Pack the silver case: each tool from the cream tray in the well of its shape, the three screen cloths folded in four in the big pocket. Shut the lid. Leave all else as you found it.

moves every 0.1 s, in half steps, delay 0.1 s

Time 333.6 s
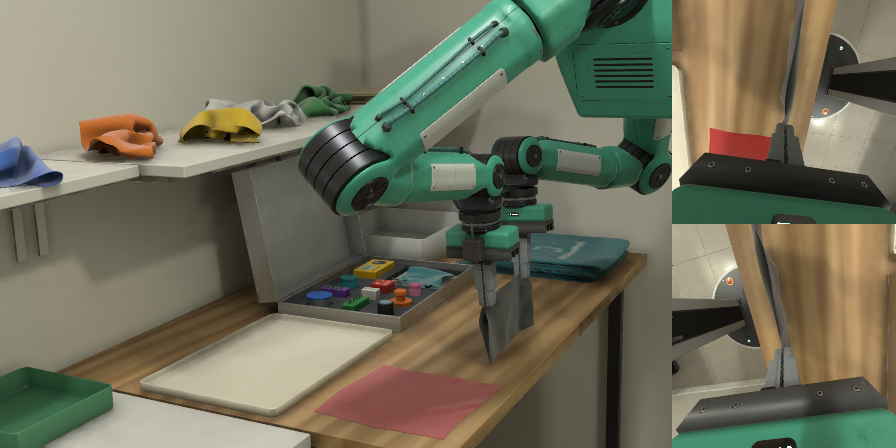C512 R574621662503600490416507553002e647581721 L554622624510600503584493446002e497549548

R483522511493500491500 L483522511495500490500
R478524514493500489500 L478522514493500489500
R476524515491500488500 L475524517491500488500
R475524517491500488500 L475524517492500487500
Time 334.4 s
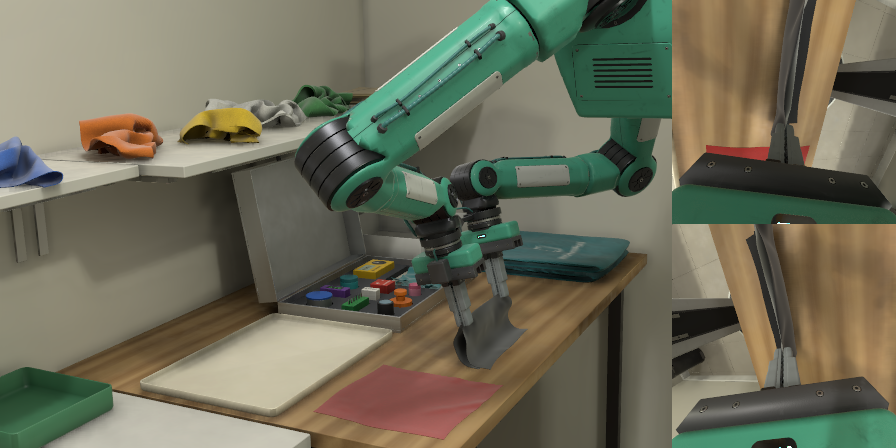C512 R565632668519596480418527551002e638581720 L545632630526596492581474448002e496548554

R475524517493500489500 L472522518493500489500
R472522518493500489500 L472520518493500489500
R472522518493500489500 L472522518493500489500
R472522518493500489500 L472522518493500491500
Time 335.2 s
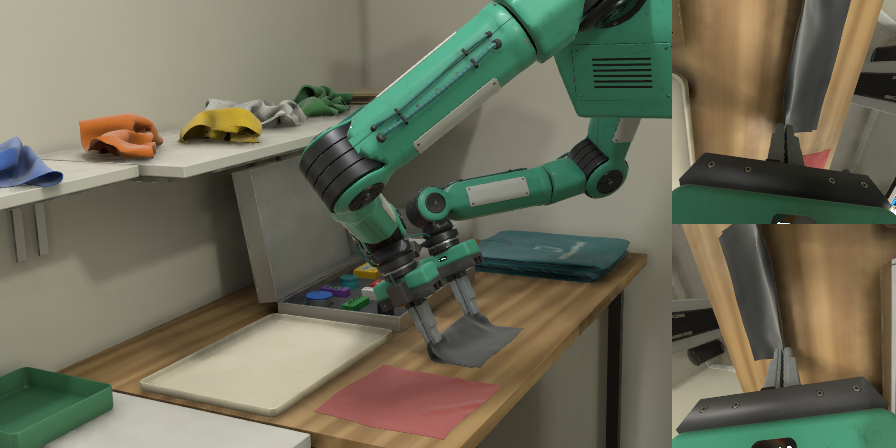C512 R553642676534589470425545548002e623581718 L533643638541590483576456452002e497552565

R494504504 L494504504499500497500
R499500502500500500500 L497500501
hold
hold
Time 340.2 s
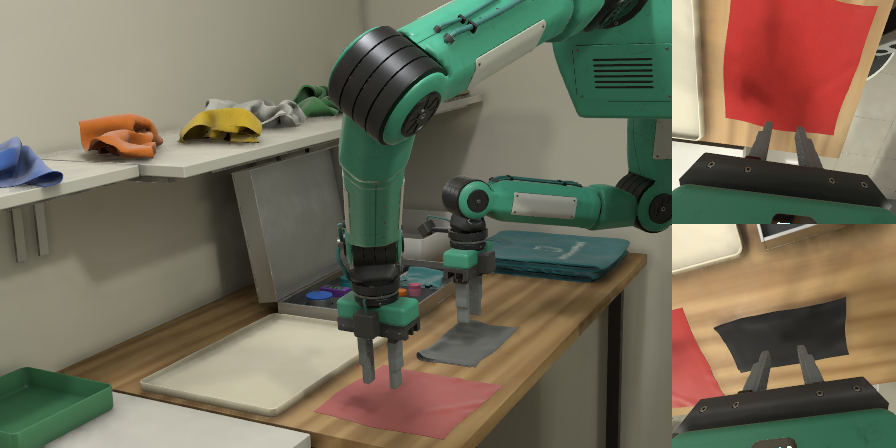C512 R549637653500600500553500585040e637592682 L508634574504600506585499447034e508520500

R497536508500494500500
R498536506500494500500
R499530504
R499522502
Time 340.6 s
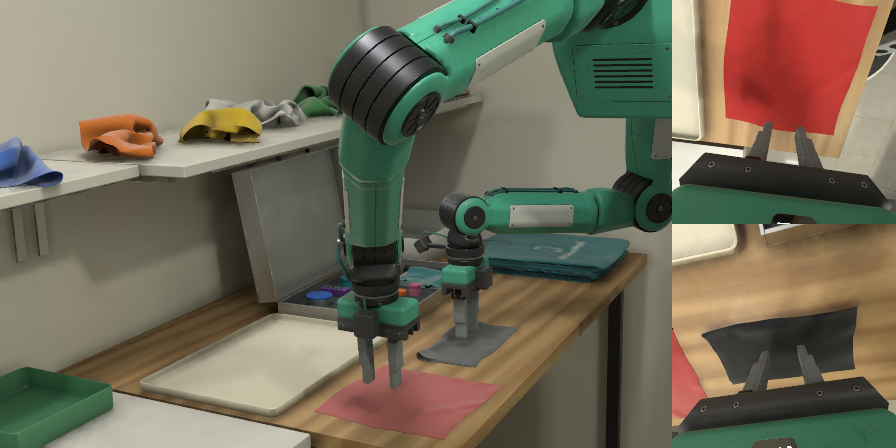C512 R548644654500600500549499587040e637592683 L508634574504600506585499447034e508520500

R502512501
R502504501
R502500501
hold
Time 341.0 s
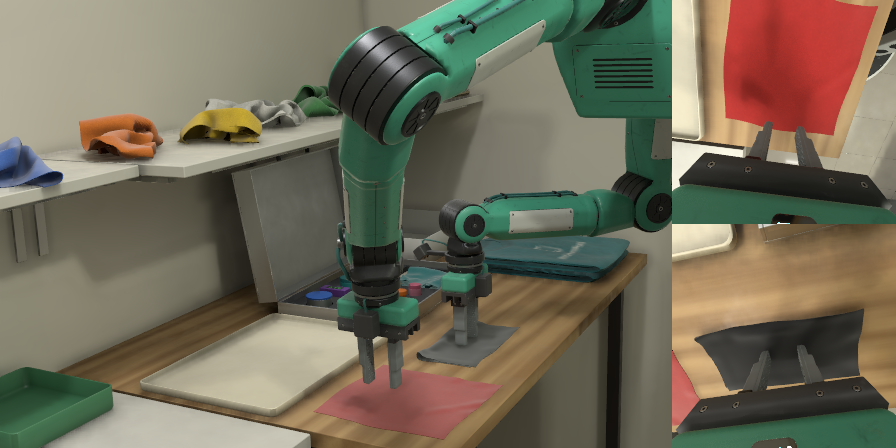C512 R548646655500600500549500587040e637592683 L508634574504600506585499447034e508520500

hold
R502500501
R502502501
R502504501
R503504499
R503506499
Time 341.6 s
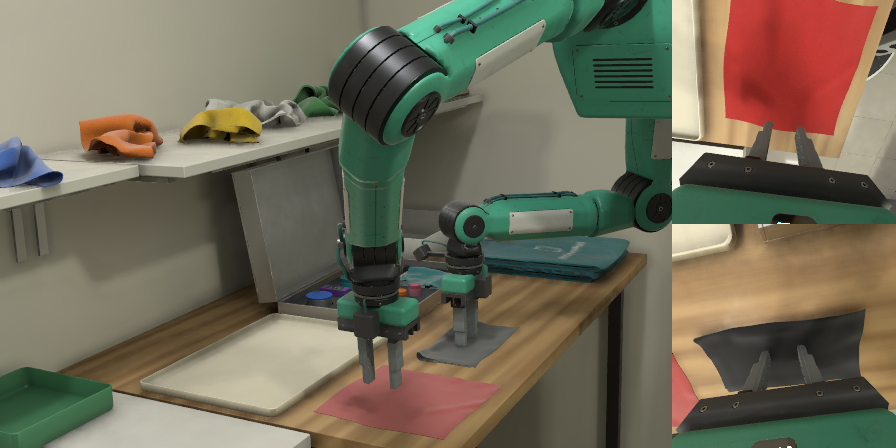C512 R547647655500600500549500587040e637592683 L508634574504600506585499447034e508520500

R504506501
R504506501500500500495
hold
hold
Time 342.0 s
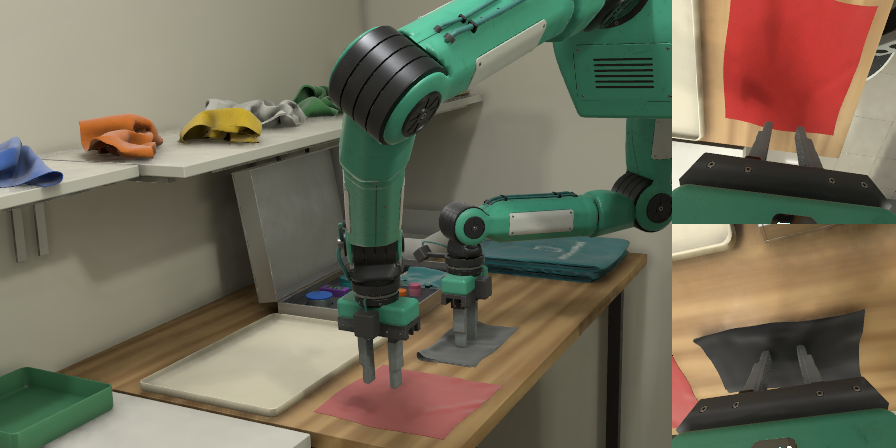C512 R547647655500600501549500587035e637592683 L508634574504600506585499447034e508520500

hold
R504504501498500499495
hold
hold
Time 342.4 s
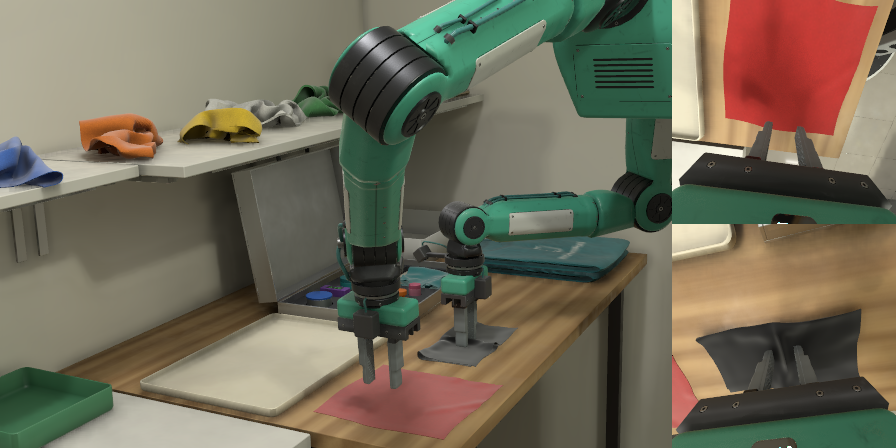C512 R547647655500600500549500587030e636592683 L508634574504600506585499447034e508520500

hold
R504506501500500500495
hold
R504504499
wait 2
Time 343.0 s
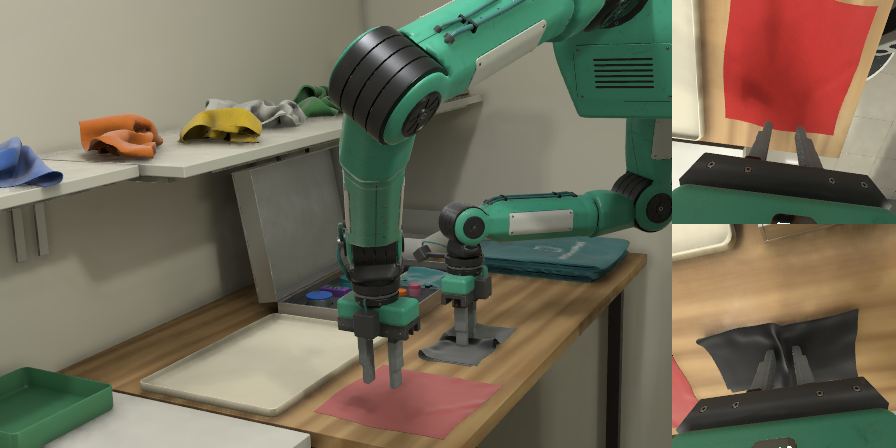C512 R547647655500600500549500587025e637592683 L508634574504600506585499447034e508520500

hold
R504506501
hold
hold
R504504501
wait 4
R504506501
hold
hold
hold
R504504501
hold
hold
hold
R504506499
hold
hold
R504504501
hold
hold
R504506501
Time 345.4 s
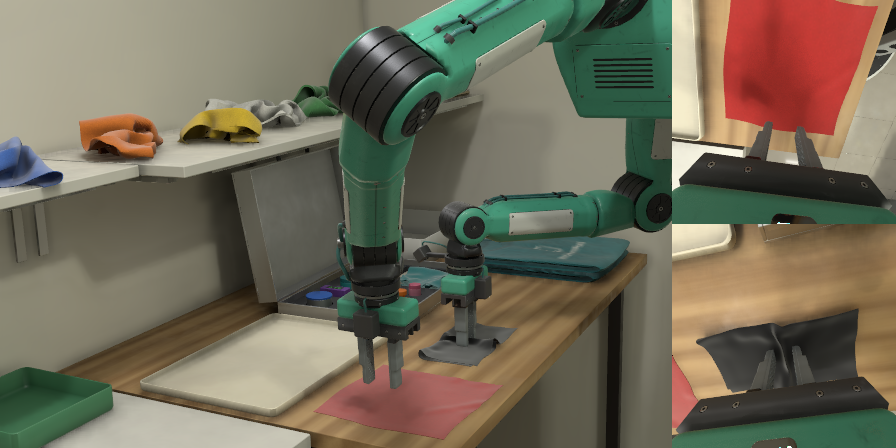C512 R547647655500600500549500587025e637592683 L508634574504600506585499447034e508520500

hold
hold
hold
R504504501
hold
hold
hold
R504506499
hold
hold
hold
R504504501
hold
hold
hold
R504506501
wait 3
R504504501
hold
R504506499500500500495
hold
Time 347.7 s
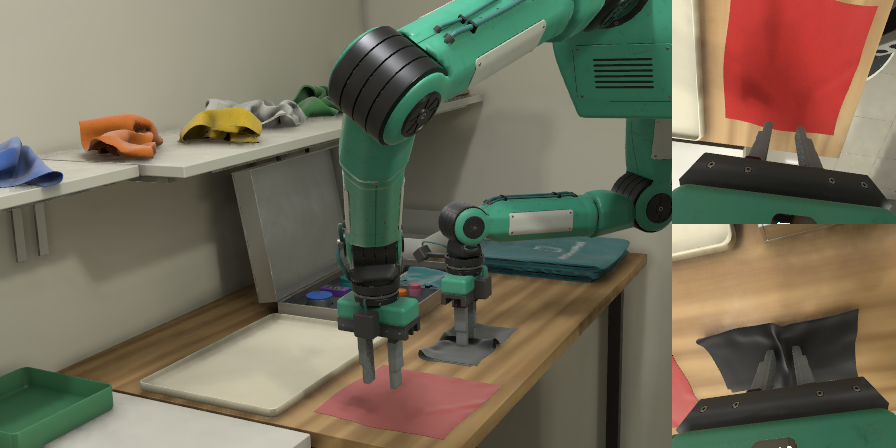C512 R547647655500600500549500587025e637592683 L508634574504600506585499447034e508520500

R504504501
R504504501498500499497
R504506501
hold
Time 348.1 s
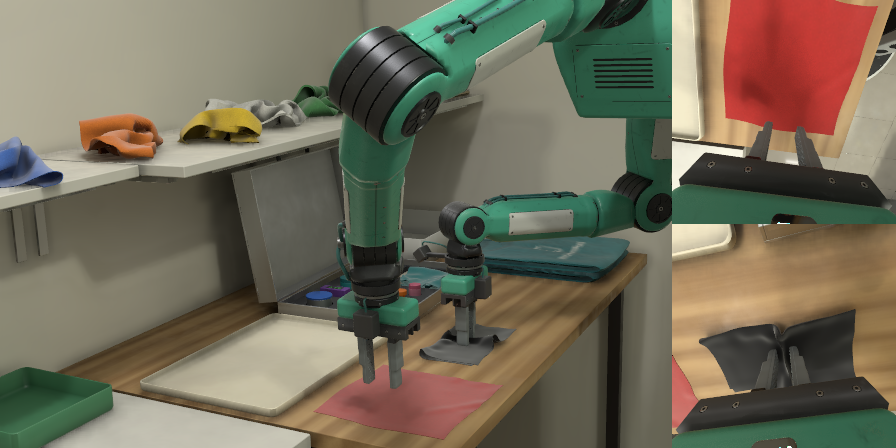C512 R547647655500600500549500587018e637592683 L508634574504600506585499447034e508520500

R504506501500500500496
hold
hold
hold
R504504501500500500493
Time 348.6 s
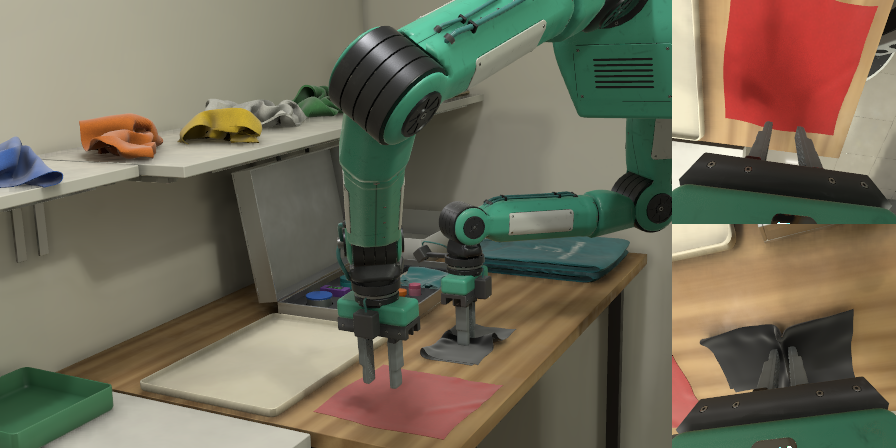C512 R547647655500600500549500587014e637592683 L508634574504600506585499447034e508520500

R504504501500500500493
R504506501500500500495
hold
hold
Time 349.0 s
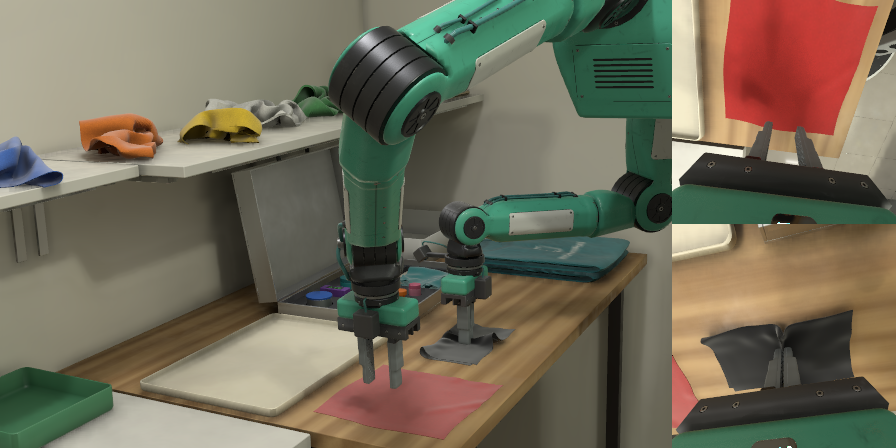C512 R547647655500600500549500587002e637592683 L508634574504600506585499447034e508520500

hold
hold
R504504499
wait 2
R502500501
R504498501498500499500
R504490501
R504480501
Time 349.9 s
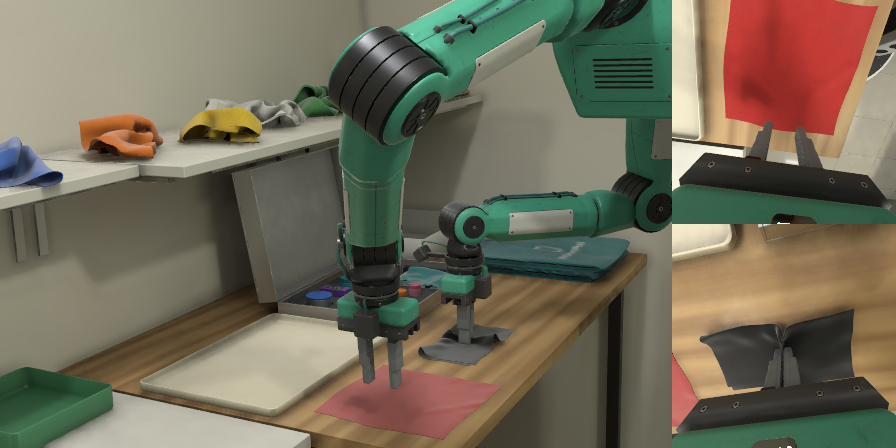C512 R548647655500600500549500587002e637592683 L508634574504600506585499447034e508520500

R502472501
R502468501
R502468501
R502474501
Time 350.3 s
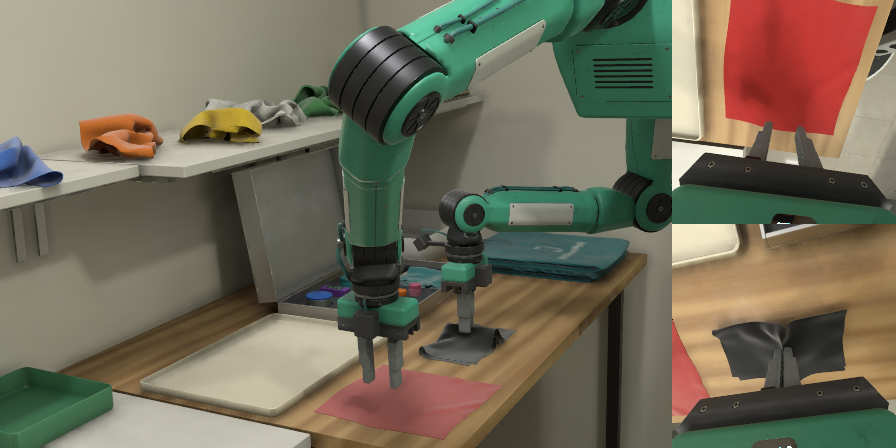C512 R548641655500600500549500587002e637592683 L508634574504600506585499447034e508520500

R502482501
R502490501
hold
hold
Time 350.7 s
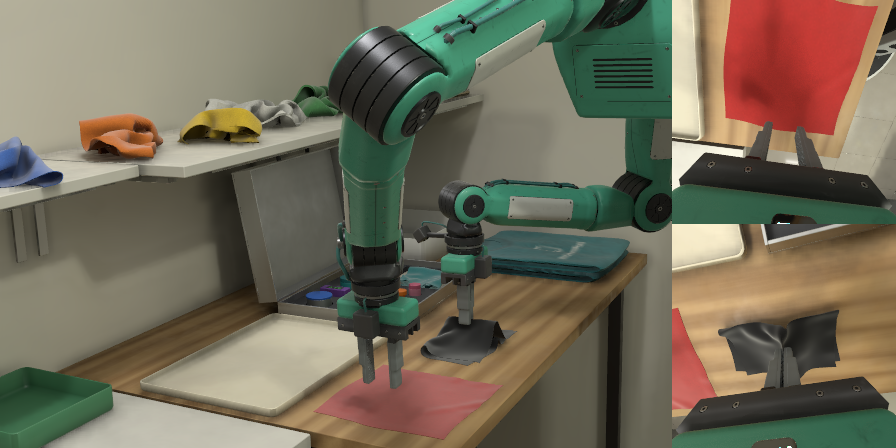C512 R548638655500600500549500587002e636592683 L508634574504600506585499447034e508520500

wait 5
R504502501
R504504501
R502512501
R502518501
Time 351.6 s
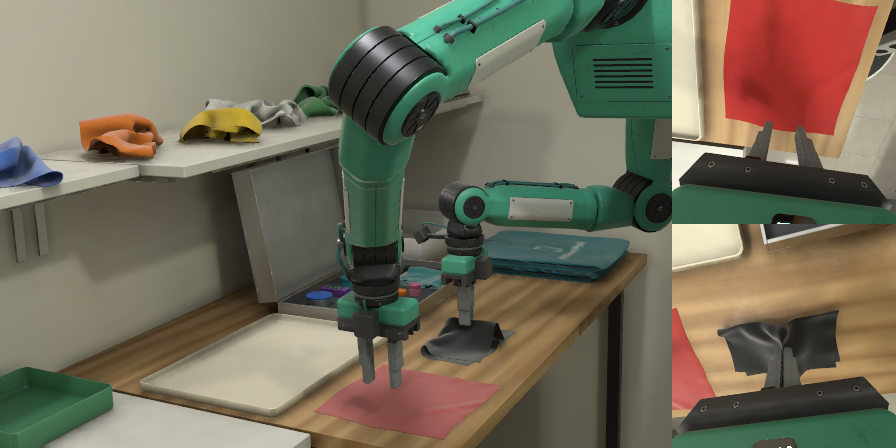C512 R548639655500600500549500587002e637592683 L508634574504600506585499447034e508520500

R502524501
R502526501
R504526501
R502520501
